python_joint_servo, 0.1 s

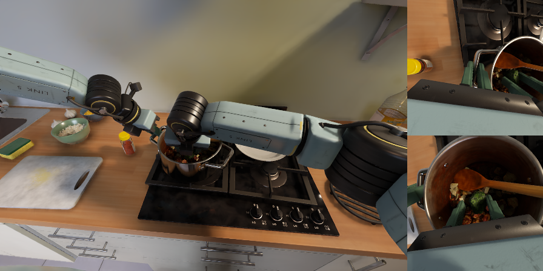R joints 82 -11 -90 79 -121 77 77, 437 193 948, 38 22 -90, 29 -95 -11, 48. L joints -42 120 23 121 -105 34 58, 458 313 965, 49 -18 -86, -10 -98 14, 12. Torso joints 282. Camera 101 27 1323, 72 24 -65, 32 -95 0
right.servo_j([1.431, -0.185, -1.566, 1.383, -2.108, 1.351, 1.344])
right.gripper.move(0.048)
left.servo_j([-0.733, 2.086, 0.402, 2.116, -1.841, 0.587, 1.020])
left.gripper.move(0.012)
torso.move(0.282)

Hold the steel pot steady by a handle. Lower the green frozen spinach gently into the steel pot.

right.servo_j([1.433, -0.186, -1.565, 1.382, -2.106, 1.353, 1.343])
left.servo_j([-0.735, 2.088, 0.403, 2.115, -1.841, 0.586, 1.021])
left.gripper.move(0.009)
